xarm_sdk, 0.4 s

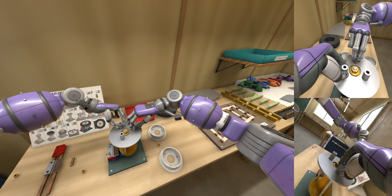R 469 67 1018, -13 52 -84, -21 82 54, 9, tips 15 35 124, 24 59 125, 5 59 125, -10 43 56. L 481 136 1013, -36 -44 -82, -77 64 -1, 9, tips 15 -33 124, 24 -57 126, 6 -57 125, -10 -43 56. Base. Head 1 33. Camera 160 2 1372, 84 2 -54, 2 -100 0
right.set_servo_cartesian([468.7, 67.1, 1018.1, 147.6, 0.0, -165.7])
right.set_gripper_position(83)
right.move_thumb(14.7, 34.9, 123.6)
right.move_index(23.6, 59.4, 125.5)
right.move_middle(5.4, 59.2, 125.0)
right.move_ring(-10.0, 42.8, 55.9)
left.set_servo_cartesian([481.2, 135.9, 1012.9, -179.4, -34.6, -130.0])
left.set_gripper_position(83)
left.move_thumb(15.5, -32.6, 123.8)
left.move_index(23.6, -56.6, 125.8)
left.move_middle(6.4, -57.3, 124.7)
left.move_ring(-10.0, -43.2, 55.6)
base.move(0.0, 0.0, 0.0)
head.move(1.1, 32.8)

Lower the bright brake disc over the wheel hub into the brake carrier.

right.set_servo_cartesian([468.9, 66.1, 1017.2, 147.2, 0.6, -165.7])
right.set_gripper_position(0)
right.move_thumb(18.3, 56.0, 115.5)
right.move_index(20.7, 43.7, 118.8)
right.move_middle(5.3, 47.5, 118.3)
right.move_ring(-9.9, 42.4, 56.2)
left.set_servo_cartesian([481.0, 136.1, 1010.3, -178.9, -34.2, -130.3])
left.set_gripper_position(0)
left.move_thumb(16.6, -49.7, 117.8)
left.move_index(21.4, -45.4, 121.9)
left.move_middle(5.3, -49.6, 121.8)
left.move_ring(-10.0, -43.3, 55.7)
head.move(1.3, 32.7)
